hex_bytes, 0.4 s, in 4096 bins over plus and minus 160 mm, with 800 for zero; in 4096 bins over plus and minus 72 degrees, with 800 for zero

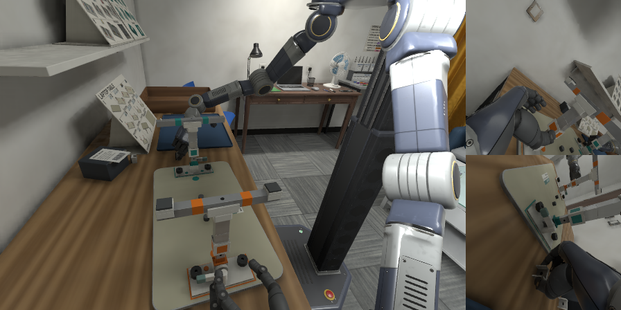R -205 477 788, -48 87 -10, 21 0 -98, 10, tips 15 29 124, 15 65 125, 7 43 71, -10 40 62, -21 40 56. L 28 365 214, -42 7 91, 91 6 41, 51, tips 15 -14 124, 21 -80 126, 4 -80 126, -12 -80 122, -27 -82 109. Base. Camera 1298, 3 51 86, 100 -5 0

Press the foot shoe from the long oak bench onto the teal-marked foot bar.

81670265E856800890FFF8008008008008008008018017DD8018007EA7FB7FD7EA800800800800800800782800800800800800800800800800800800800800800800800800800
